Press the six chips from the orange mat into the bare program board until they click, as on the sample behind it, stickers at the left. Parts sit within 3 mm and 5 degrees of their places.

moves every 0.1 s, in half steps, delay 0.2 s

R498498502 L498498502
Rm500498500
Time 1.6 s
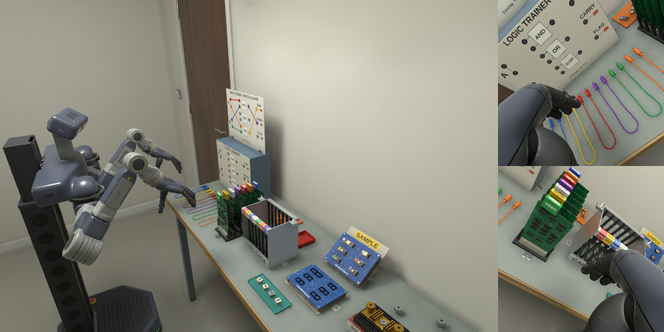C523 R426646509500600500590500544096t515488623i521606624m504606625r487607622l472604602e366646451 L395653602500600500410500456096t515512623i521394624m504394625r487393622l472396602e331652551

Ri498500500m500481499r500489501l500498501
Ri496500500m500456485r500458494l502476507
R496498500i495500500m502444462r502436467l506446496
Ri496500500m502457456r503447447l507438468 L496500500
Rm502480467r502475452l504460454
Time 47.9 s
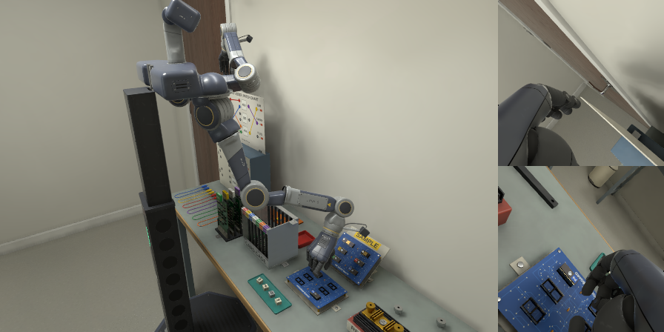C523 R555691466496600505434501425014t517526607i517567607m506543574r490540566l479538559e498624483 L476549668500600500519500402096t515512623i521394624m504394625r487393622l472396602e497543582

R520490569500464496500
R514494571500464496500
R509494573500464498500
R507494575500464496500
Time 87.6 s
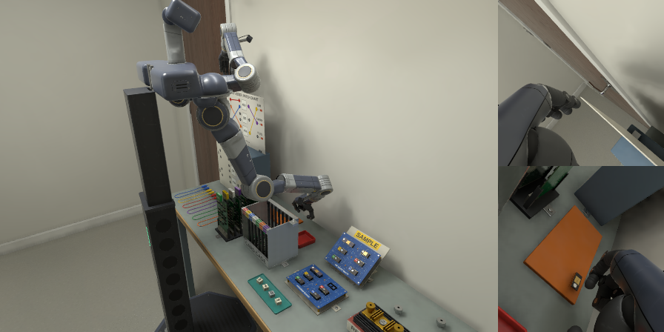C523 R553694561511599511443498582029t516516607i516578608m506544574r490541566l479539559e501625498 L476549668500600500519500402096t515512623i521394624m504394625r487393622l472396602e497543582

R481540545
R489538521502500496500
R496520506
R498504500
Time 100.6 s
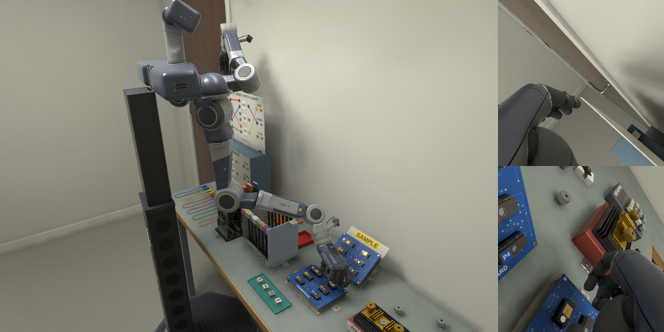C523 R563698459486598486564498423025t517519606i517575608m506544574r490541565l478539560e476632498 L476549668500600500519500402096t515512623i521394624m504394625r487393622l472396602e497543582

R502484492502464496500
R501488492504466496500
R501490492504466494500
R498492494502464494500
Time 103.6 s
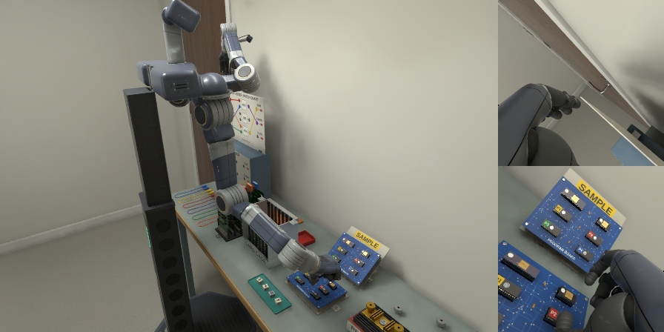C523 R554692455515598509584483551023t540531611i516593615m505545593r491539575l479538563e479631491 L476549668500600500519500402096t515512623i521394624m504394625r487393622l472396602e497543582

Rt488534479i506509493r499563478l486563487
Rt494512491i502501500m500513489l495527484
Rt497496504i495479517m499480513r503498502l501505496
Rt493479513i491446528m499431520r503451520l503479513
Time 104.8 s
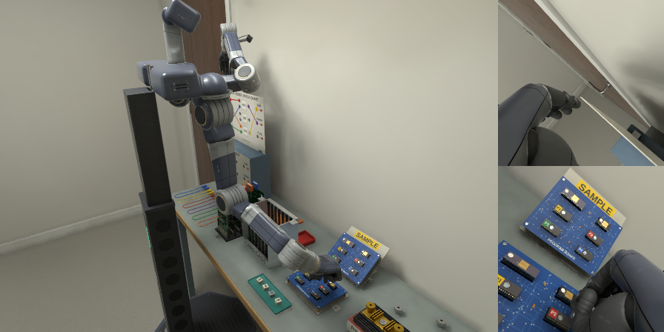C523 R554692455515598509584483551000t524546583i517551625m506544575r490539571l478539562e479631491 L476549668500600500519500402096t515512623i521394624m504394625r487393622l472396602e497543582

R496532500t498499499i500497499l500500499
R496528500i500498500
R498524500i500499500
R498528500
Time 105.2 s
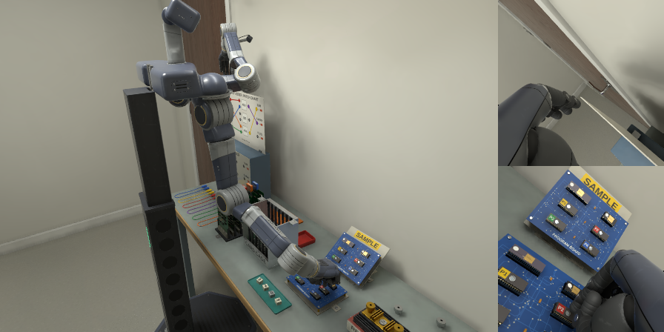C523 R554697455515598509584483551000t521544581i517548625m506544574r490540567l478539560e479631490 L476549668500600500519500402096t515512623i521394624m504394625r487393622l472396602e497543582

R494534502i500502501
Ri499504501
R494520502
R496496502
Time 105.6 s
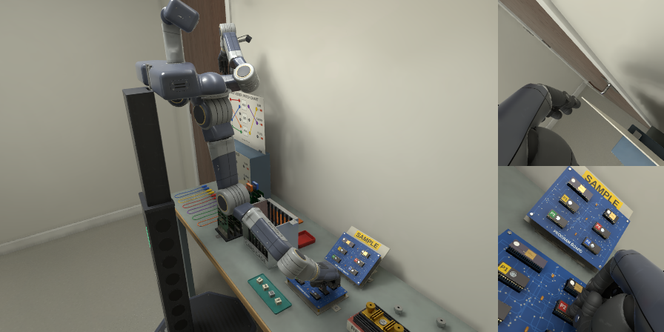C523 R555699455517598509584481551000t521544580i518545624m506544574r490540567l478539560e481630488 L475550669500600500519500402096t515512623i521394624m504394625r487393622l472396602e497543582

R480484493i499504501
R452484473i499503501
R444496472i500502501
R467510488
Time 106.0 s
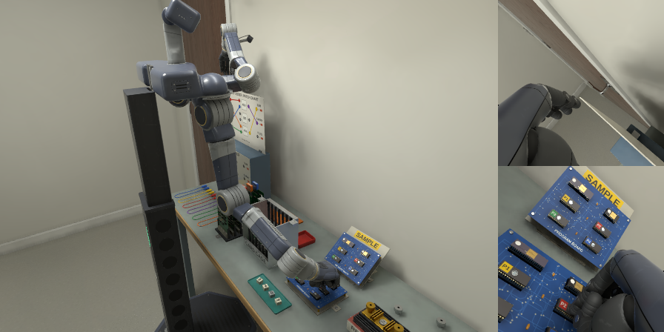C523 R553698454515598509584483551000t521544580i517546624m506544574r490540567l478539560e479631490 L477550667500600500519500402096t515512623i521394624m504394625r487393622l472396602e497543582

R490520499
R500528500
R500534500
hold
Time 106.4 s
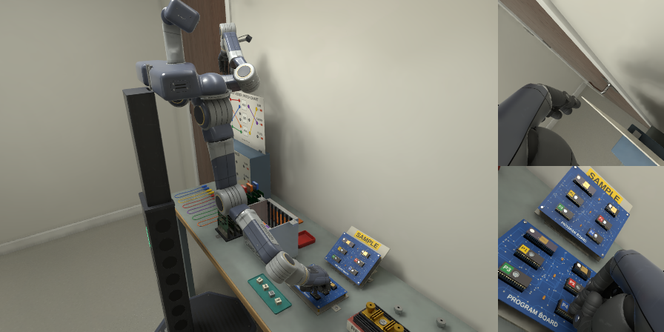C523 R546699450516598509584482551000t521544580i518547624m506544574r490540567l478539560e478631489 L475549668500600500519500402096t515512623i521394624m504394625r487393622l472396602e497543583

R496520500i499503501
R496496500
R515482509e488504507
R548480527
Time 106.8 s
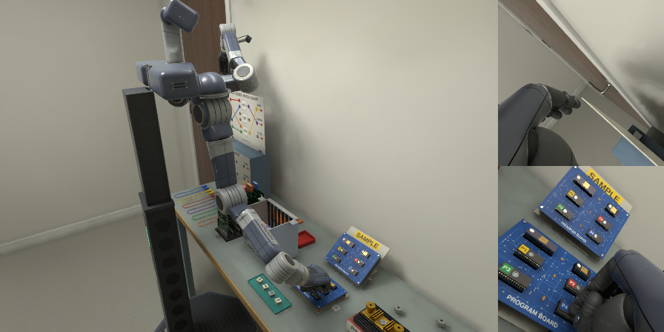C523 R546699451516598509584481551000t521544580i518547624m506544574r490540567l478539560e479630489 L475550669500600500519500402096t515512623i521394624m504394625r487393622l472396602e497543583

R565490542i500499500
R571498547
R554506535
R523514517
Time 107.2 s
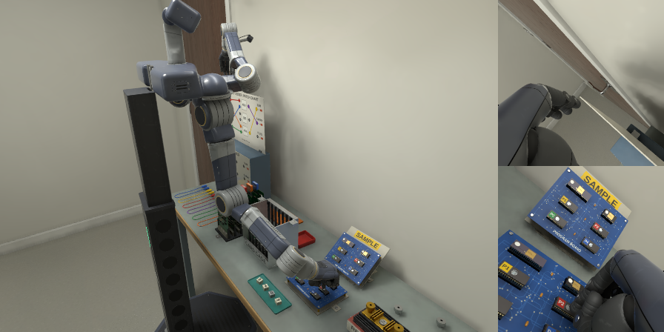C523 R555697455514599509584483551000t521544580i517549625m506544574r490540567l478539560e479631489 L476549667500600500519500402096t515512623i521394624m504394625r487393622l472396602e497543582

R502522502
R496528498
R494534500
R492534501
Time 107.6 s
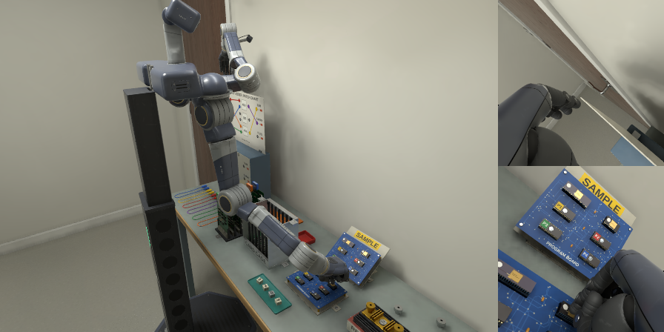C523 R563699460515598509584483551000t521544580i517547624m506544574r490540567l478539560e482630488 L476549668500600500519500402096t515512623i521394624m504394625r487393622l472396602e497543582

R492520501
R494496502i500502501
R485484519i500502501
R467480550
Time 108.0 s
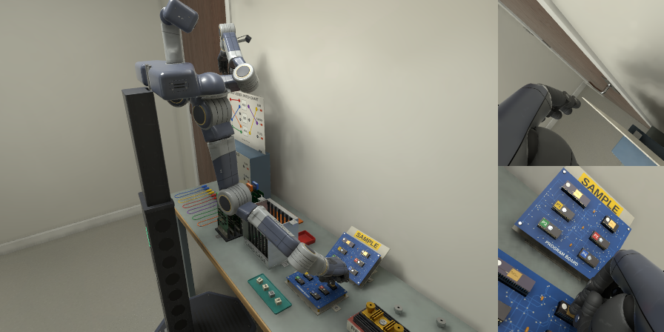C523 R563699460516598509584481551000t521544580i517547624m506544574r490540567l478539560e482630488 L475550669500600500519500402096t515512623i521394624m504394625r487393622l472396602e497543583

R449488573i500499500
R447496581i500499500
R462506562
R484518527
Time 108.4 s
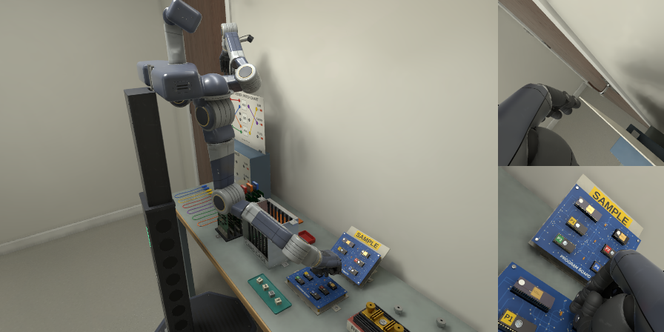C523 R557697469515599509584483551000t521544580i517549625m506544574r490540567l478539560e473632497 L476549667500600500519500402096t515512623i521394624m504394625r487393622l472396602e497543582

R498526502
R500532496
R496534496
hold
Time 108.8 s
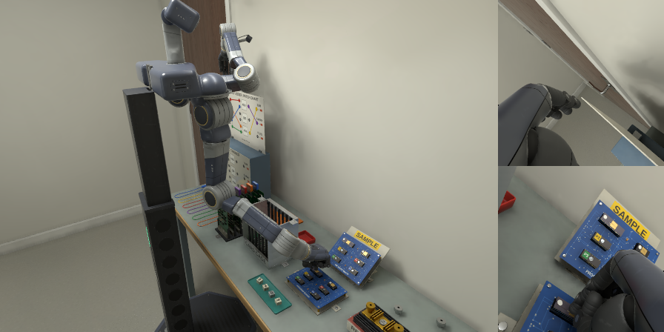C523 R552699478515598509584482551000t521544580i518547624m506544574r490540567l478539560e467632502 L475549668500600500519500402096t515512623i521394624m504394625r487393622l472396602e497543583

R494520498
R494496498i499504501
R479484489
R452486471
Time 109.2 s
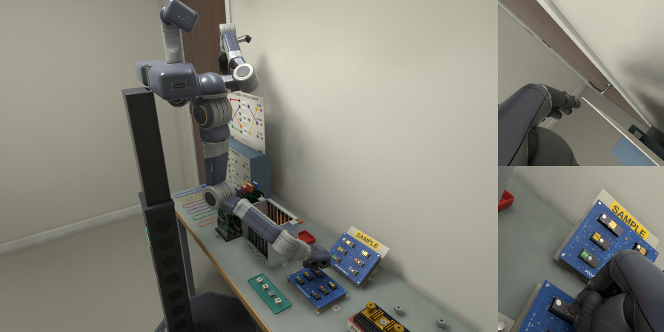C523 R552699478516598509584481551000t521544580i518546624m506544574r490540567l478539560e468632502 L475550669500600500519500402096t515512623i521394624m504394625r487393622l472396602e497543583

R444498470i500499500
R469510486i500497499
R490522497i500498500
R500530500i500500501
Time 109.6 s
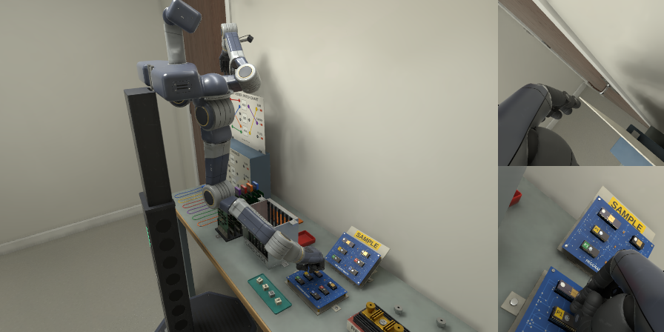C523 R545698473515598509584482551000t521544580i517549625m506544574r490540567l478539560e465632504 L476549667500600500519500402096t515512623i521394624m504394625r487393622l472396602e497543582

R498534498
R496532498
R494520498i499503501
R494496498i499505502
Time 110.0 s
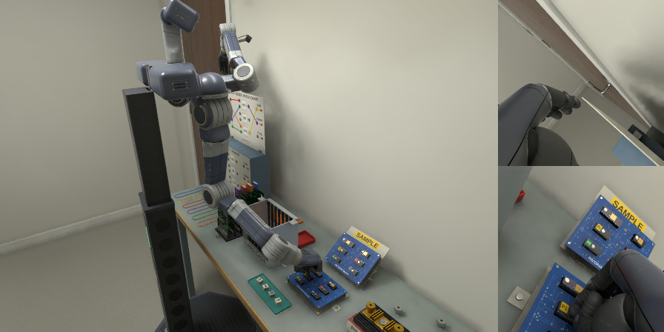C523 R544699473517598510584481551000t521544580i518545623m506544574r490540567l478539560e467632504 L475550669500600500519500402096t515512623i521394624m504394625r487393622l472396602e497543583

R481484489i499505502
R454486471i500499500
R446498471
R469510486
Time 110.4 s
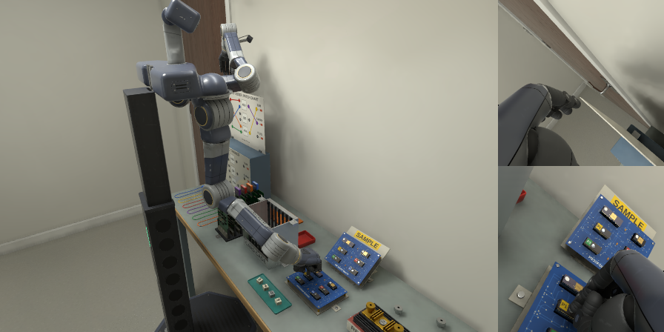C523 R543698472515598509584483551000t521544580i517550625m506544574r490540567l478539560e465632505 L476550668500600500519500402096t515512623i521394624m504394625r487393622l472396602e497543583

R490522497
R500530500
R500532500
R496532498i500502501
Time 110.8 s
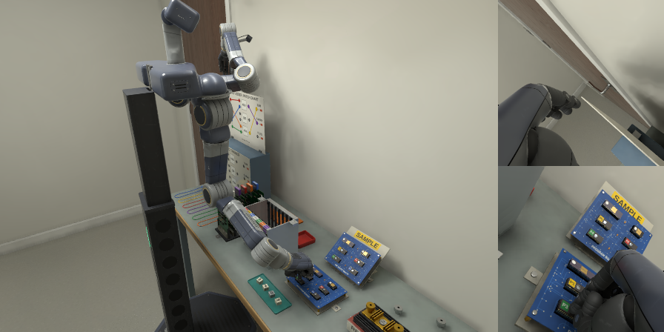C523 R536699468516598509584482551000t521544580i517547624m506544574r490540567l478539560e466632505 L475549668500600500519500402096t515512623i521394624m504394625r487393622l472396602e497543582

R496518498
R496494498i499503501
R498484500i499502501
R500484500
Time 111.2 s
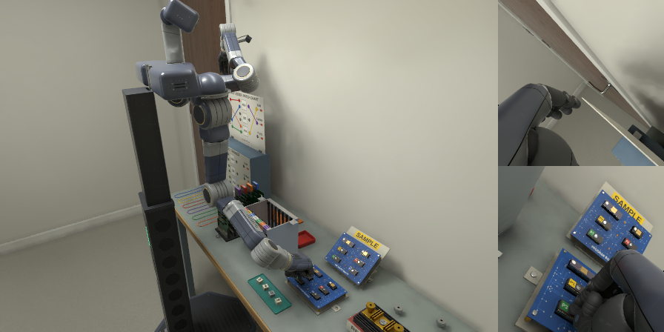C523 R536699468516598509584482551000t521544580i518547624m506544574r490540567l478539560e466632505 L475550669500600500519500402096t515512623i521394624m504394625r487393622l472396602e497543583

Ri500501500
Ri500501500
Ri500501500
R500486498
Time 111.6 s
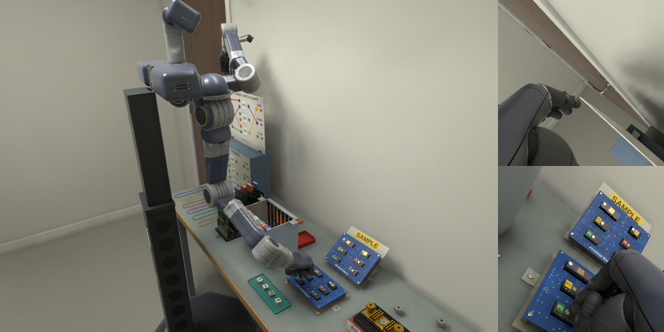C523 R536697467515598509584483551000t521544580i517547624m506544574r490540567l478539560e465632506 L476549667500600500519500402096t515512623i521394624m504394625r487393622l472396602e497543582

R502462494i500502501
R509446481i500502501
R522446461
R531456446
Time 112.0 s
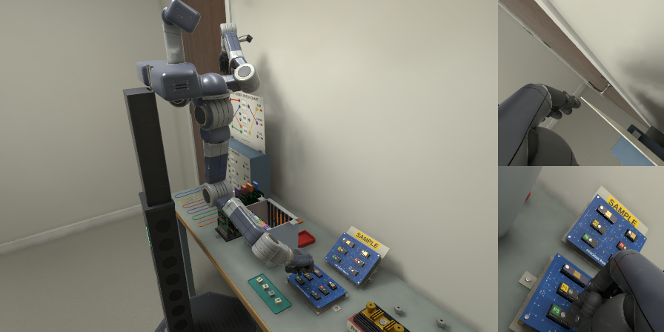C523 R536694467515598509584483551000t521544580i518546624m506544574r490540567l478539560e465632506 L476549668500600500519500402096t515512623i521394624m504394625r487393622l472396602e497543583

R532472442
R527482448
R523488459e525494459
R514492475
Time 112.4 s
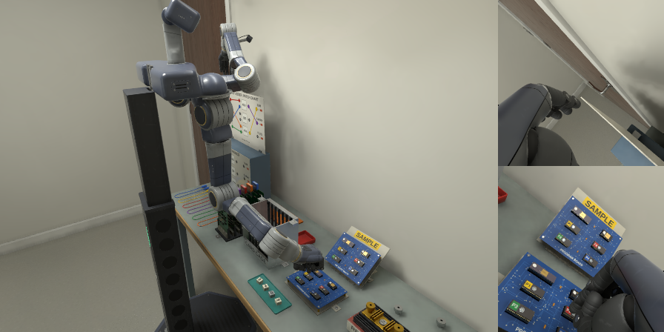C523 R542683457515598509584483551000t521544580i518548625m506544574r490540567l478539560e473632498 L476549668500600500519500402096t515512623i521394624m504394625r487393622l472396602e497543583

R503496490
hold
hold
hold
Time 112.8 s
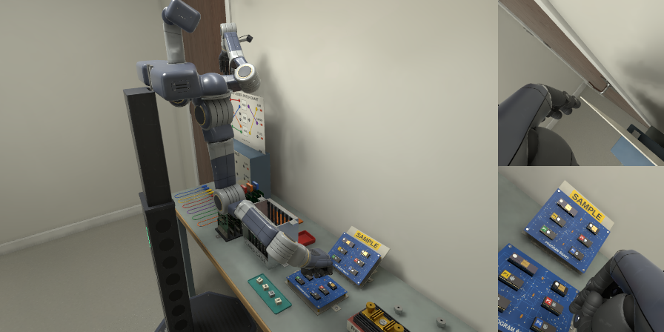C523 R546682450515598509584483551000t521544580i518548625m506544574r490540567l478539560e477631492 L476549667500600500519500402096t515512623i521394624m504394625r487393622l472396602e497543582

R498498500t500500502i499503501m500500501
Rt499498518i498517504m500500512r500499504l500500501
Rt497481538i500535504m499509532r500501525l501497514
Rt495458541i502545501m498537547r498527550l499510538
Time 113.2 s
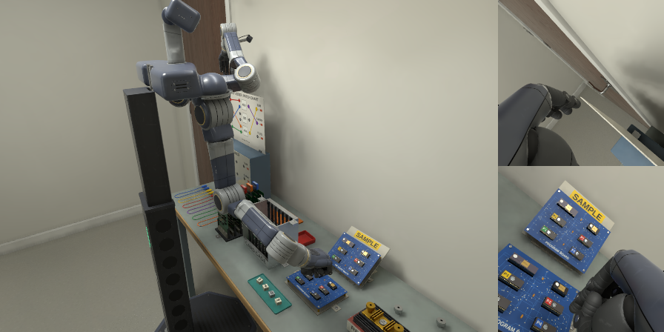C523 R546682450515598509584483551000t521544581i517549625m506544575r490540567l478539560e476631492 L476549668500600500519500402096t515512623i521394624m504394625r487393622l472396602e497543582

Rt495448526i503539497m498560538r498554550l495543547
Rt497462508i504525496m499554519r497564530l493566529
Rt499480499i503515496m500531503r500538509l496552508
Rt500492498m500511499r500517498l499526495
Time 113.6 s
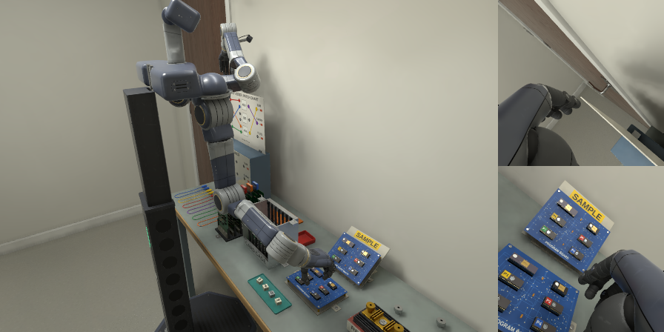C523 R546682450515598509584483551075t516501625i519594627m504587626r488574621l475560606e477631492 L476549668500600500519500402096t515512623i521394624m504394625r487393622l472396602e497543582

Rr500508498l500509496
Rl500506497
hold
hold
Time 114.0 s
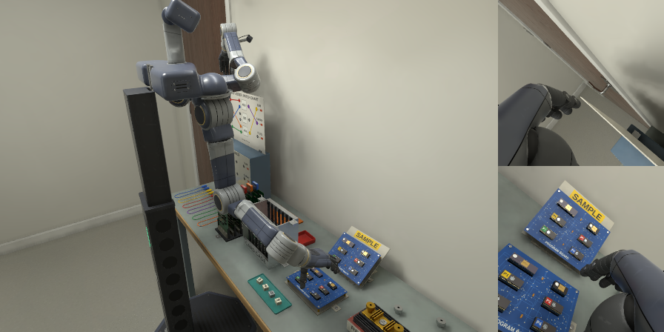C523 R546682450515598509584483551096t515489623i521602625m504606625r487603622l472600605e477631492 L476549668500600500519500402096t515512623i521394624m504394625r487393622l472396602e497543582

hold
hold
hold
hold
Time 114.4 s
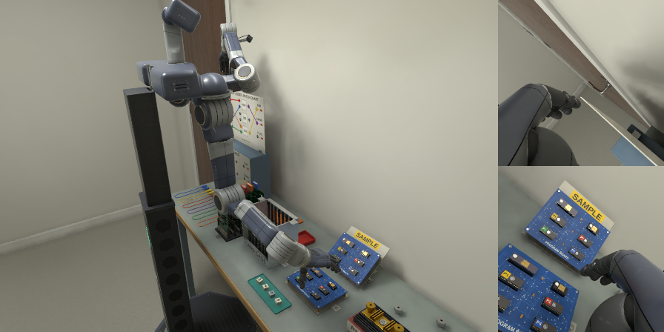C523 R546682450515598509584483551096t515488623i521603625m504607625r487607621l472604602e477631492 L476549668500600500519500402096t515512623i521394624m504394625r487393622l472396602e497543582

hold
hold
hold
hold
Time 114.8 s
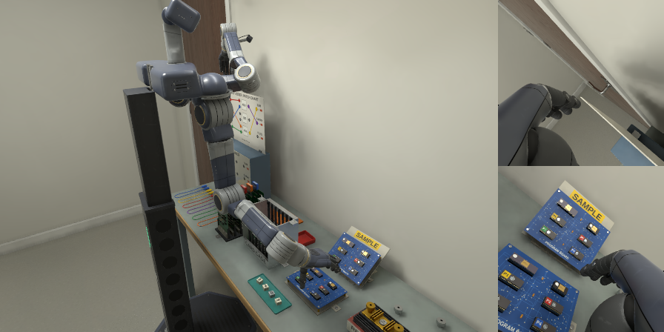C523 R546682450515598509584483551096t515488623i521603625m504607625r487607621l472604602e477631492 L476549668500600500519500402096t515512623i521394624m504394625r487393622l472396602e497543582

done
